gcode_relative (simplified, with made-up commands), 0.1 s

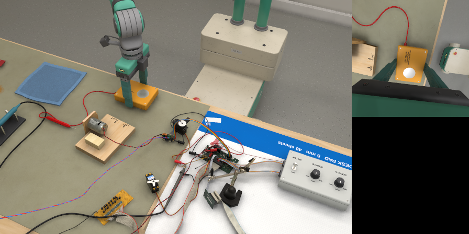R 641 -96 21, 0 0 -100, -100 0 0, 89. Camera 1425 414 912, -61 -29 -74, -42 91 0

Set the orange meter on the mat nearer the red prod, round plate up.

G91 G1 X-0.3 Y0.2 Z8.7 A0.0 B0.0 C0.0 S79.3
